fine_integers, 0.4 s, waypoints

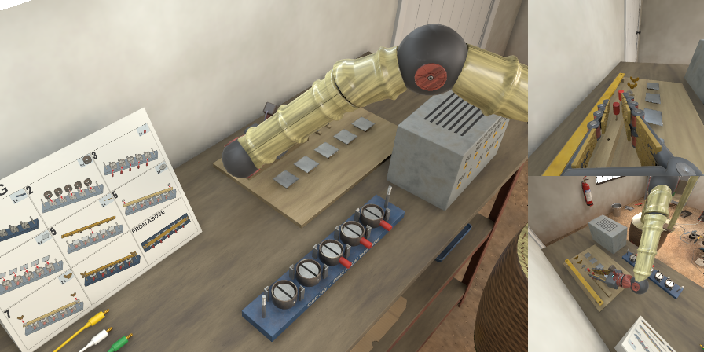R 718 238 948, 47 -81 -35, -87 -50 -1, 24. Base. Camera -99 910 1740, 60 -44 -67, -59 -81 0
71753,23846,94780,18938,-11110,13313,2405,0,0,0

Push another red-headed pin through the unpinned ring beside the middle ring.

71763,23802,94769,18935,-11100,13306,705,-3,13,2
